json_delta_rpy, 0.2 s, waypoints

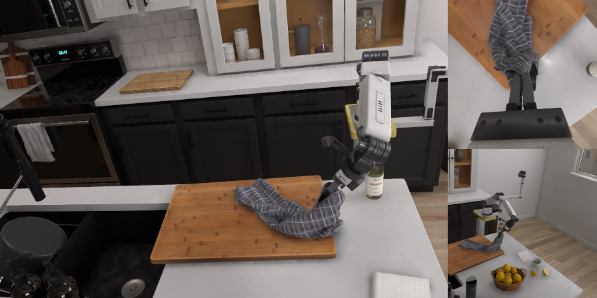R 631 -180 182, -33 -48 -81, -82 58 0, 2. Camera 1486 -233 819, -84 -23 -49, -17 97 -16

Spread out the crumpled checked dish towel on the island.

{"arm": {"position": {"x": 15.8, "y": 22.8, "z": -37.4}, "rotation": {"roll": 4.0, "pitch": -2.9, "yaw": -0.1}, "grip": 0.00}}
